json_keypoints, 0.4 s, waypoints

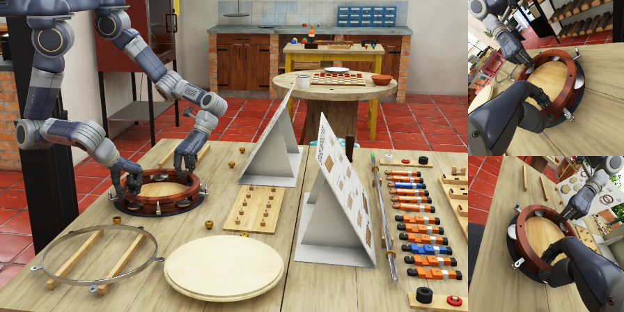R 292 -276 50, 0 0 -100, 54 84 0, 14, tips 15 34 124, 23 62 125, 6 63 126, -10 42 56, -22 42 51. L 418 -78 50, -1 0 -100, 54 84 0, 14, tips 15 -33 124, 23 -62 125, 7 -61 125, -10 -43 56, -22 -42 51. Base. Camera 866 -1592 654, -18 93 -33, 98 19 -1
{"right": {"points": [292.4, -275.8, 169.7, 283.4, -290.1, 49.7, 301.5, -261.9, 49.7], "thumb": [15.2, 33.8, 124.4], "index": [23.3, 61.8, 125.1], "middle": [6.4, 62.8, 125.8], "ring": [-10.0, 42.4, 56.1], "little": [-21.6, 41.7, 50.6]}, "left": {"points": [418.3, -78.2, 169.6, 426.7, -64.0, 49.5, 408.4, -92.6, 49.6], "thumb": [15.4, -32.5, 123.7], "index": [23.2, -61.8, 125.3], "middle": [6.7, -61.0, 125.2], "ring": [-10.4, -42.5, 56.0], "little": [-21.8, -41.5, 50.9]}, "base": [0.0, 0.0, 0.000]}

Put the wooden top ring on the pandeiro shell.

{"right": {"points": [292.2, -275.7, 165.7, 286.8, -284.4, 45.7, 297.6, -267.6, 45.7], "thumb": [15.2, 32.8, 124.3], "index": [23.3, 62.8, 125.1], "middle": [6.3, 63.8, 125.8], "ring": [-9.9, 41.5, 56.1], "little": [-20.9, 40.9, 51.2]}, "left": {"points": [418.1, -78.1, 165.9, 423.0, -69.5, 45.9, 412.1, -86.5, 46.0], "thumb": [15.4, -31.4, 123.7], "index": [23.2, -62.8, 125.3], "middle": [6.7, -62.0, 125.2], "ring": [-10.2, -42.4, 55.9], "little": [-21.4, -41.5, 50.9]}}
